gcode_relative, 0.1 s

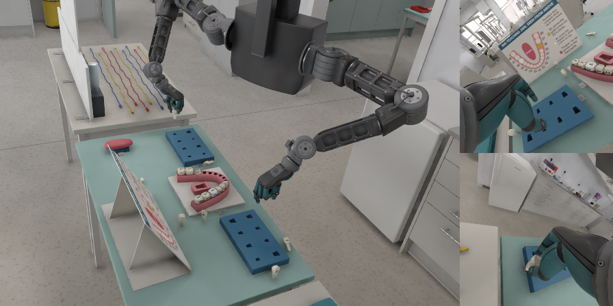R 87 -424 115, 0 0 -100, -40 92 0, 10, tips 15 29 124, 16 63 125, 7 45 64, -10 42 57. L 413 272 172, 0 1 -100, -87 49 0, 28, tips 15 -17 124, 15 -77 125, 6 -43 74, -10 -40 66. Base. Camera 1443 749 1082, -71 -44 -55, -58 81 9

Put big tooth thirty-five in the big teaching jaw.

T1 G91 G1 X10.7 Y18.7 Z4.5 A0.0 B0.0 C5.4 S0.0
T2 G91 G1 X0.0 Y0.0 Z0.0 A0.0 B0.0 C0.0 S28.2
